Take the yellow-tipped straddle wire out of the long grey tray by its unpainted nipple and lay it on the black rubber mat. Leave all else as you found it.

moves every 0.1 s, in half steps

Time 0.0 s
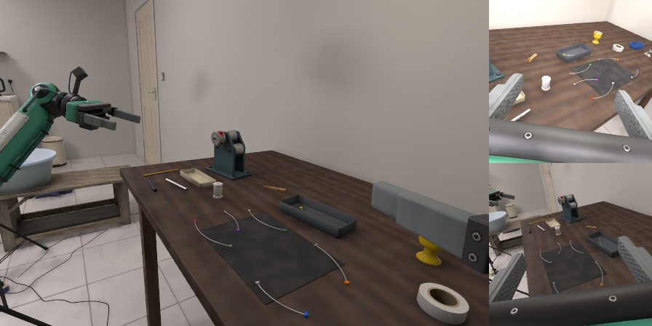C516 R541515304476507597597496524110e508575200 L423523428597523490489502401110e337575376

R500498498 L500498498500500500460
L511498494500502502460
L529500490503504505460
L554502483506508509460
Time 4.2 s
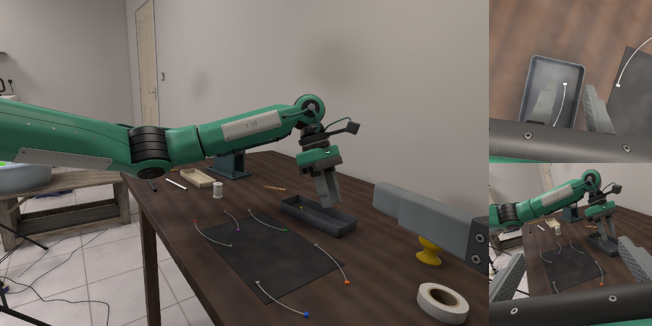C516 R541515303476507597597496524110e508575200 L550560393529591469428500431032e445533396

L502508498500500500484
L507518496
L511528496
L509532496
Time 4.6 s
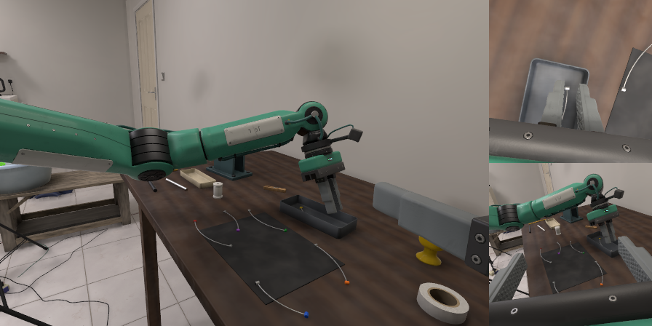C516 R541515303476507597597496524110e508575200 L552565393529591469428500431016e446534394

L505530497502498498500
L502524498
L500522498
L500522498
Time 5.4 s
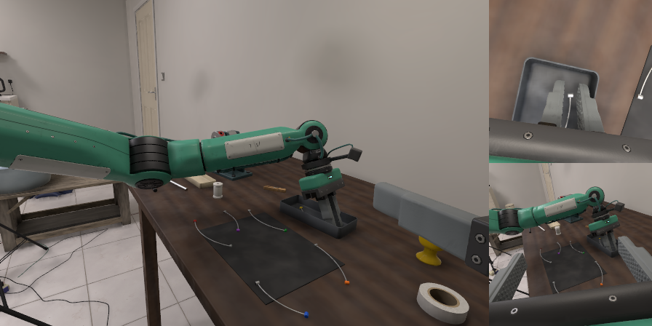C516 R541515303476507597597496524110e508575200 L553574392530591470428501431016e446538393

L498498500
hold
L498498498500500500484
hold
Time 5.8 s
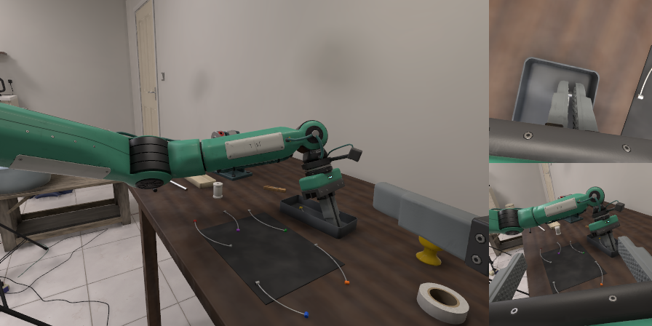C516 R541515303476507597597496524110e508575200 L553574392530591470428501431006e446538392

hold
hold
L498496500
L498484500
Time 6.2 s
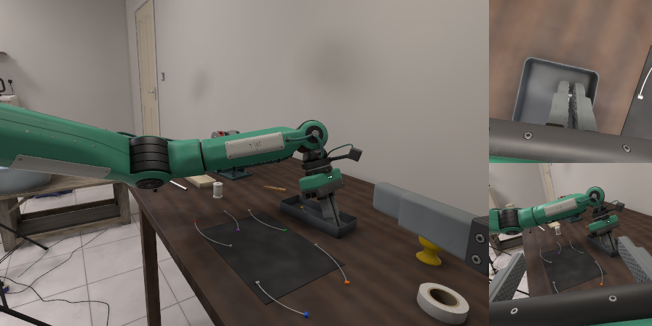C516 R541515303476507597597496524110e508575200 L553574392530591470428500431006e446538392

L498470498
L498452498
L495440497
L495434495
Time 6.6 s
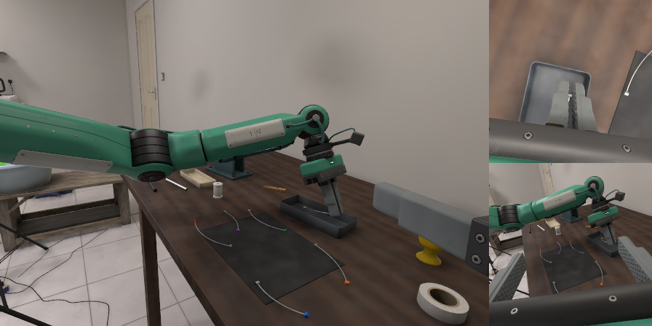C516 R541515303476507597597496524110e508575200 L553563392530591470428501431006e446534394

L495436493
L495452493
L495466495
L495484497
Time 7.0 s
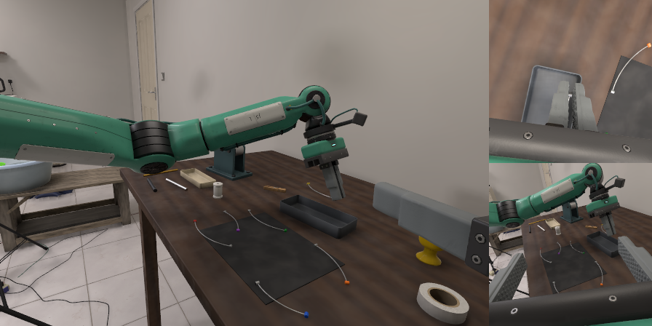C516 R541515303476507597597496524110e508575200 L552555391530591470428501431006e447530395

hold
hold
hold
hold
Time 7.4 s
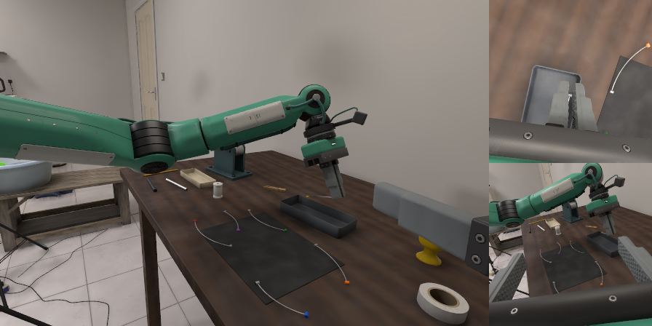C516 R541515303476507597597496524110e508575200 L552555391530591470428500431006e447530395

hold
hold
hold
hold
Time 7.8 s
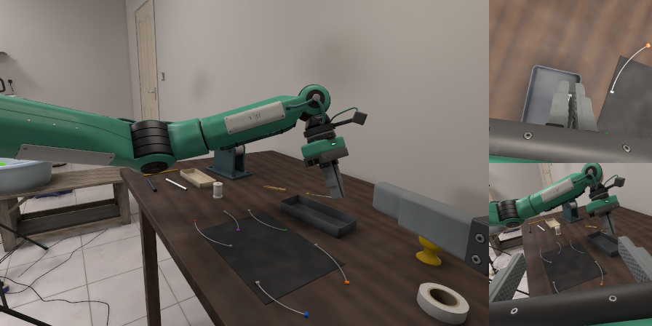C516 R541515303476507597597496524110e508575200 L552555391530591470428500431006e447530395

hold
hold
hold
hold
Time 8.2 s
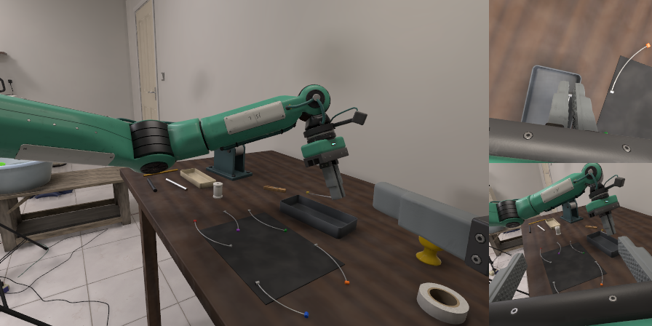C516 R541515303476507597597496524110e508575200 L552555391530591470428500431006e447530395

hold
hold
L492492489500496500500
L483486477500490500500e492516502
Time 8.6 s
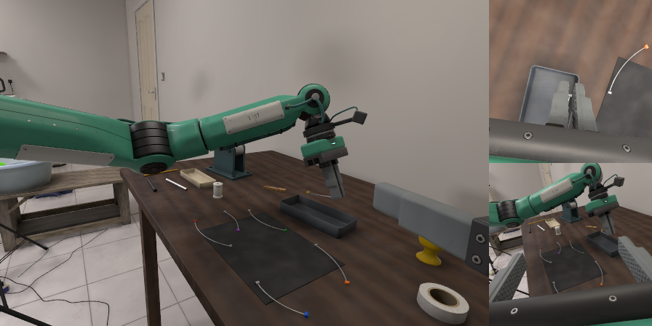C516 R541515303476507597597496524110e508575200 L552554390530591470430501429006e446530395

L474482462500484500500
L465482448500480500500
L456486433500474502500
L450494424498470502500
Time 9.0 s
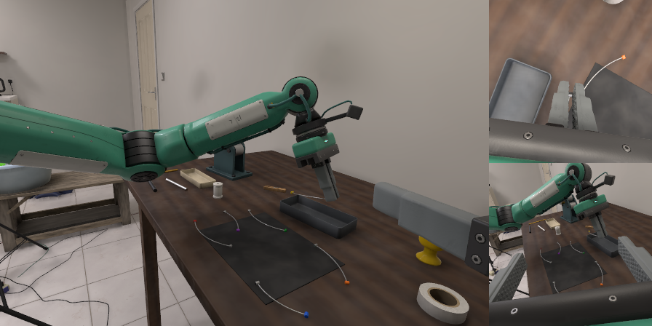C516 R541515303476507597597496524110e508574200 L544551378535591477443501418006e440536398

L447506421498468500500
L448520423498470500500
L459546437498476502500e476550491
L471566457498484502500e479550486
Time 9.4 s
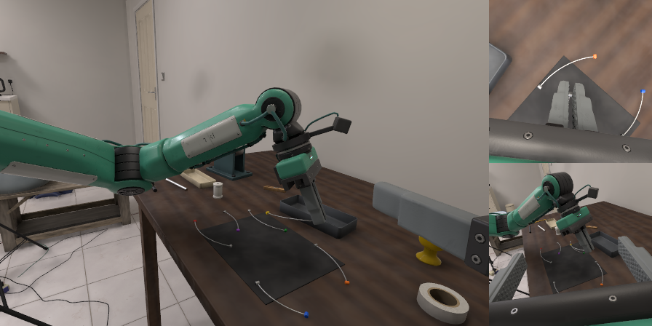C516 R541515303476507597597496524110e508575200 L535558363539591483460500408006e433545399

L485574476500490500500e479544488
L495566493500496500500e482532491
L498552498e488524492
L498536500
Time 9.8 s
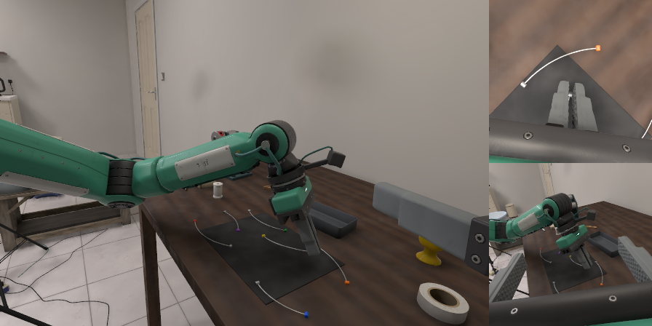C516 R541515303476507597597496524110e508575200 L534571362539591484463500407006e429553397

L498528498
L498520500
L498512500
hold
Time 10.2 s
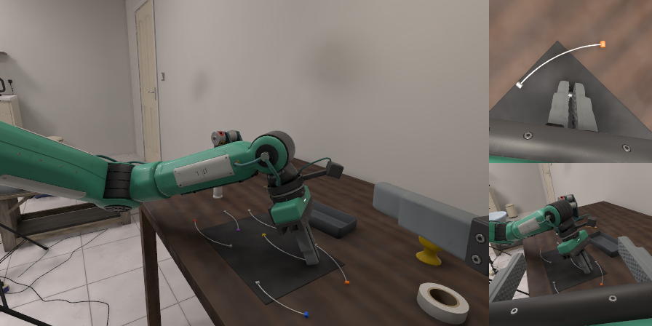C516 R541515303476507597597496524110e508575200 L534575362539591484462500407006e428554396

hold
L498498498500500500522
hold
hold
hold
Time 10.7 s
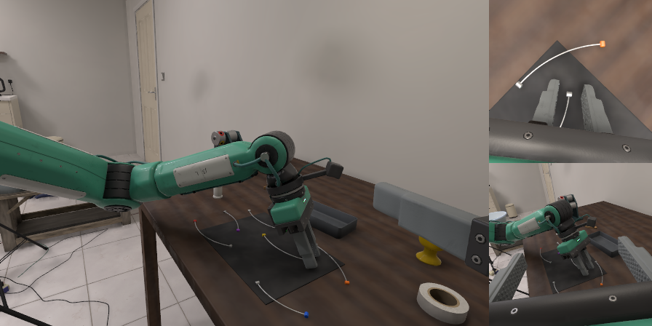C516 R541515303476507597597496524110e508575200 L534575362539591484462500407028e428555396

L498496500
L496482501
L494464501
L489440504
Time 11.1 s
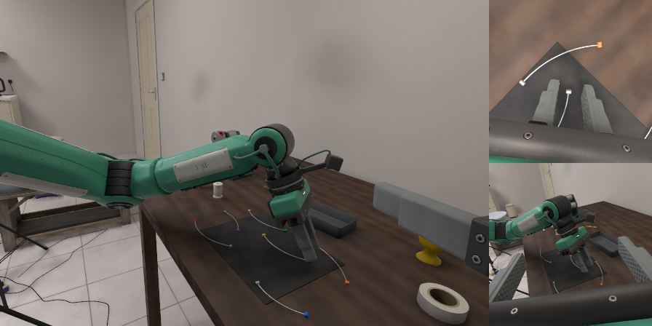C516 R541515303476507597597496524110e508575200 L533570362539591484462500407028e428553397

L483424506
L477418507
L475422509
L479440508
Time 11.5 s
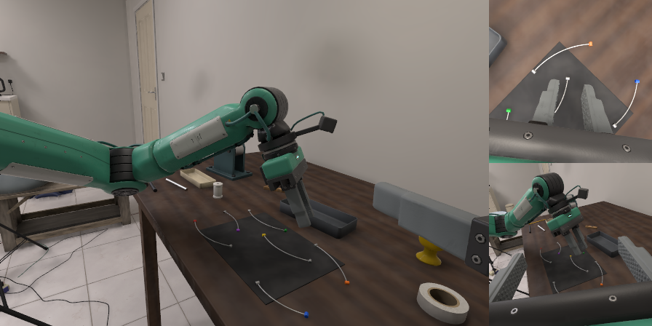C516 R541515303476507597597496524110e508575200 L529554364539590484463500407028e429546401

L485460505
L490480502
L496490499
hold
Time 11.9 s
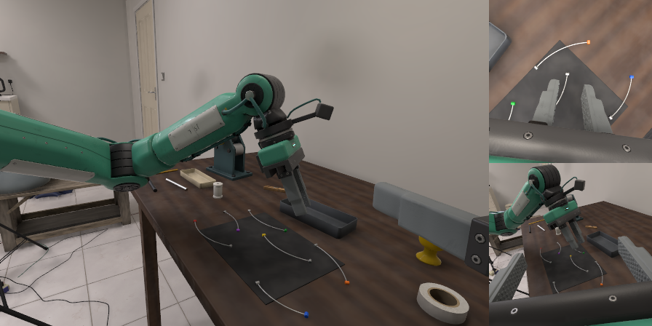C516 R541515303476507597597496524110e508575200 L527550364539591484463500407028e429544402

hold
hold
hold
hold
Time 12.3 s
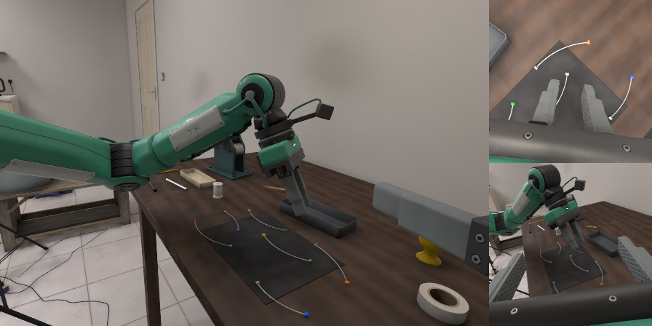C516 R541515303476507597597496524110e508575200 L527550364539591484463500407028e429544402

L498498500
hold
hold
hold
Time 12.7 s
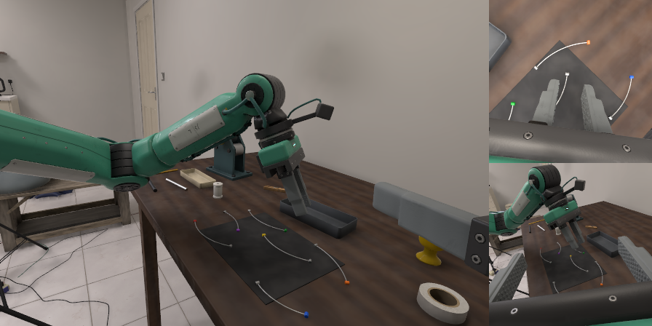C516 R541515303476507597597496524110e508575200 L527550364539591484463500407028e429544402

done
